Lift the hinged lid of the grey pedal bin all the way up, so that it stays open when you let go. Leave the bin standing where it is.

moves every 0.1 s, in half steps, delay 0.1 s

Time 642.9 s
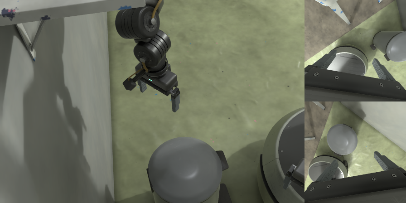C554 R481736425500600500423500564110e500641477 L573748350500600500423500564110e648684358

R500542500e500542500 L500542500e500542500
R500544500e500544500 L500544500e500542500
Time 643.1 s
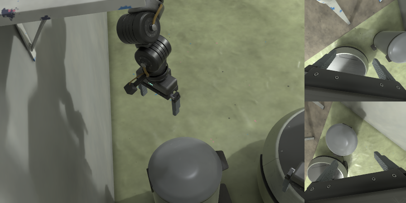C554 R481740425500600500423500564110e500645477 L573753350500600500423500564110e648689358

R500542500e500542500 L500542498e500542500
R500540500e500542500 L500542500e500542500
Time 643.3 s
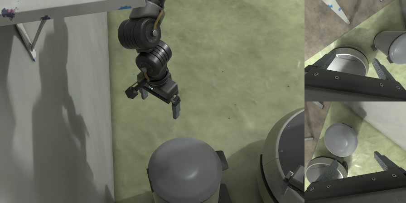C554 R481745425500600500423500564110e500650477 L573757350500600500423500564110e648693358

R500540500e500542500 L502542500e500542500
R500542500e500542500 L502540500e500542500
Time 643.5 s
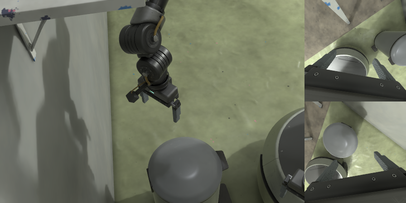C554 R481749425500600500423500564110e500654477 L573762350500600500423500564110e648698358

R502540500e500540500 L500538500e500542502
R500534500e498538502 L500534500e500542504
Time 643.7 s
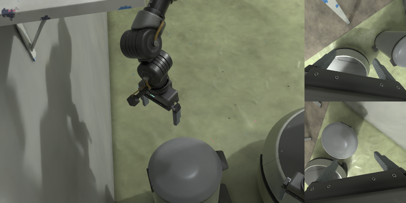C554 R481754425500600500423500564110e500659477 L573766350500600500423500564110e648702358

R500524500e498532504 L500526500e501540506
R500514500e498520502 L500514500e500524504
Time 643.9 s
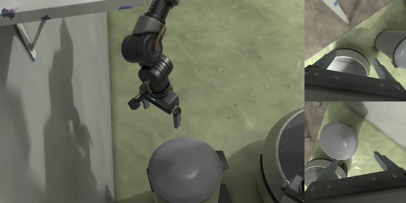C554 R481758425500600500423500564110e499663477 L573770350500600500423500564110e648707359

hold
hold
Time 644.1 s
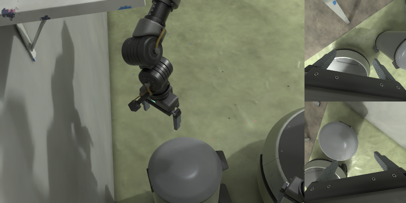C554 R481759425500600500423500564110e499665477 L573771350500600500423500564110e648710359

L500502500
hold
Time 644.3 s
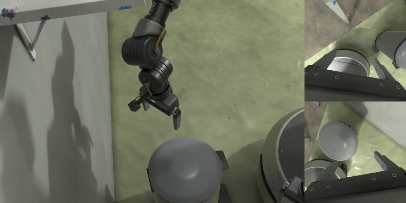C554 R481759425500600500423500564110e499665477 L573771350500600500423500564110e648710359

hold
R510506497502498504496
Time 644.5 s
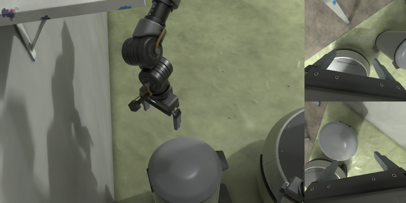C554 R481759425500600500423500564110e499665477 L573772350500600500423500564110e648710359

R521514494503494508484
R539526492506490517500
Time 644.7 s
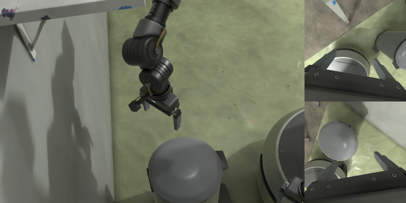C554 R481760425499600500423499564110e499666477 L573772350500600500423500564110e648710359

R553534489510486523477
R564540486511482527500
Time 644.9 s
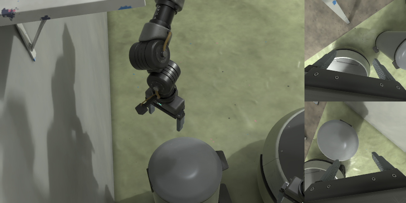C554 R485762424494600502421493561094e501668477 L573772350500600500423500564110e648710359

R566540485511482529488
R564540482509482529500
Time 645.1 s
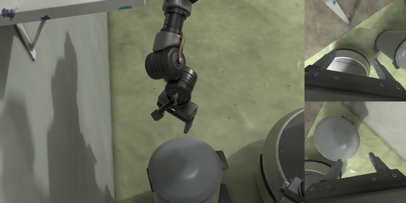C554 R492767423484598506418483555082e503673475 L573772350500600500423500564110e648710359

R564540484509482529488
R564540484511482529500
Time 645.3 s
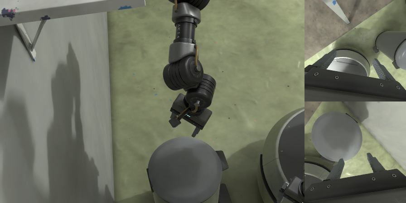C554 R497770421475597508417475550070e507678473 L573772350500600500423500564110e648710359

R566538485511482527488
R566538483511482527500
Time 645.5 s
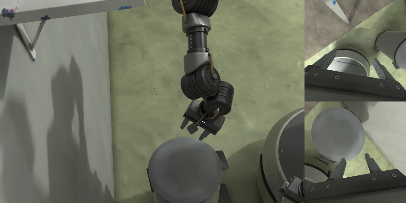C554 R503774420465593509417465544057e511684470 L573772350500600500423500564110e648710359

R564536484511482529487
R566538485511482529500
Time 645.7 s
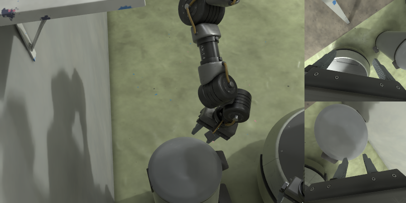C554 R512779418453588511419452535045e515689465 L573772350500600500423500564110e648710359

R566538483509482529500
R566536481509482527500
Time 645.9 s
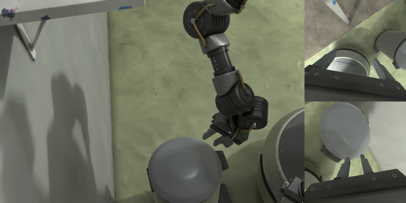C554 R517782416445583511422445529032e518693458 L573772350500600500423500564110e648710359

R566536483511482527500
R568538483511482527500
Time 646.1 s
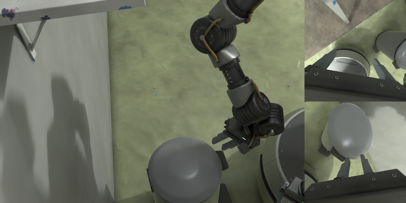C554 R526787414434575509428434521032e523697449 L573772350500600500423500564110e648710359

R564534482509484527497
R558530484510486525500
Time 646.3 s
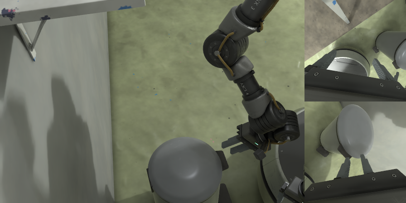C554 R533791412426567508434426513032e531702441 L573772350500600500423500564110e648710359

R550524487508488519497
R533514491505492513500
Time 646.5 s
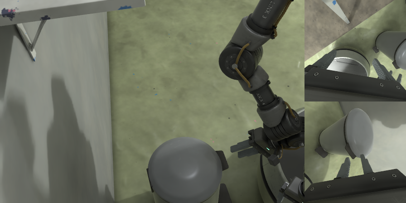C554 R538794410421561506439421508032e541706434 L573772350500600500423500564110e648710359

R517508496503496506500
R506504501502498502500
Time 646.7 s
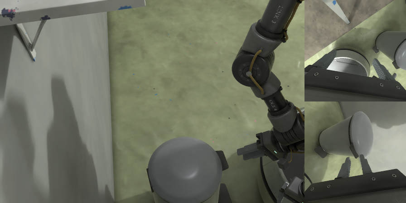C554 R543796409417555504445416503029e547708431 L573772350500600500423500564110e648710359

R502502500
hold
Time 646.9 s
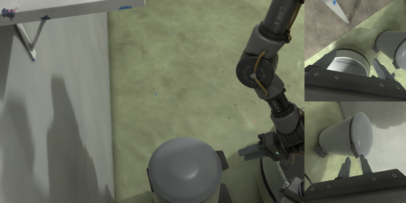C554 R543796409416554504446416502029e549708430 L573772350500600500423500564110e648710359

hold
R490510501
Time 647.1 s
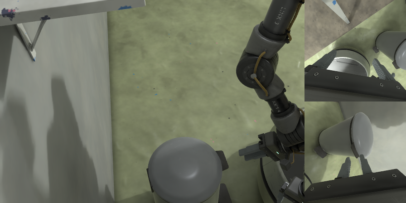C554 R544797409416554504446416502029e549708430 L573772350500600500423500564110e648710359

R480522502
R468532503500500504500
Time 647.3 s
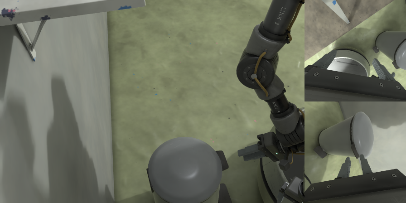C554 R542798409416554504446416502029e549708430 L573772350500600500423500564110e648710359

R457538504499500506496
R451538503499500506500e531502473
